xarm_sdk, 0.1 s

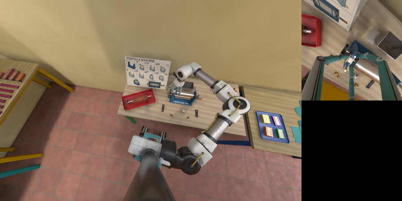R 561 -88 152, 0 0 -100, 20 -98 0, 34, tips 0 -23 199, 21 12 199, -21 11 199. Base. Camera 83 9 1019, 34 11 -93, 28 -96 0
arm.set_servo_cartesian([560.6, -87.8, 152.3, 180.0, 0.2, 11.8])
arm.set_gripper_position(165)
arm.move_thumb(0.0, -22.7, 199.1)
arm.move_index(20.9, 11.9, 199.5)
arm.move_middle(-20.5, 10.8, 199.0)
base.move(0.0, 0.0, 0.0)

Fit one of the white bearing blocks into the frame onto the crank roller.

arm.set_servo_cartesian([560.3, -87.3, 160.5, 179.9, 0.2, 11.8])
arm.set_gripper_position(189)
arm.move_thumb(0.0, -28.2, 200.0)
arm.move_index(20.8, 11.8, 199.4)
arm.move_middle(-20.5, 13.7, 199.2)
base.move(0.1, -0.1, 0.0)
